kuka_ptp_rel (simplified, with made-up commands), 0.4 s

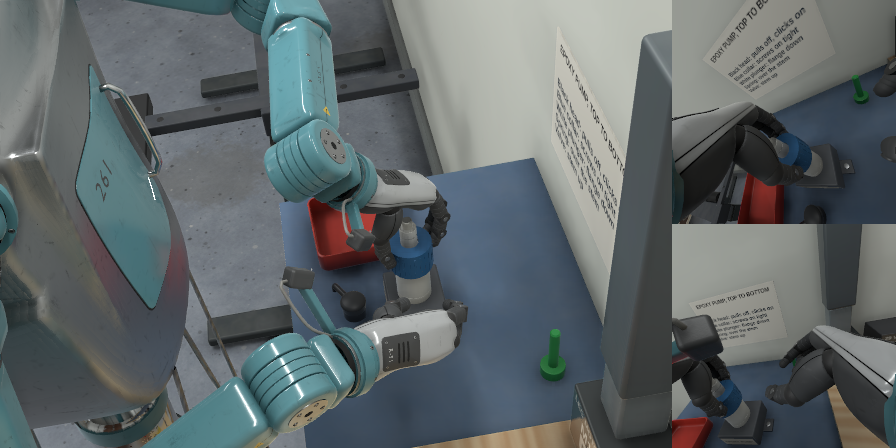R joints -9 16 -10 125 31 -50 50, 408 -108 172, 22 79 -57, 97 -26 0, 20, tips 15 22 125, 16 71 125, 6 44 74. L joints 68 9 -96 100 34 -103 119, 411 15 133, 0 -1 -100, -88 -47 0, 45, tips 14 -16 124, 21 -76 125, 4 -77 125. Torso joints 525. Camera 337 -719 955, -1 70 -72, 98 -12 -13

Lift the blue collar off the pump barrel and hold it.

R: PTP_REL {A1 -0.04, A2 -0.05, A3 -0.05, A4 -0.05, A5 -0.07, A6 0.07, A7 -0.04}
R: GRIP(20.5)
L: PTP_REL {A1 0.91, A2 -4.93, A3 0.40, A4 -7.87, A5 7.15, A6 -5.55, A7 12.41}
L: GRIP(29.9)
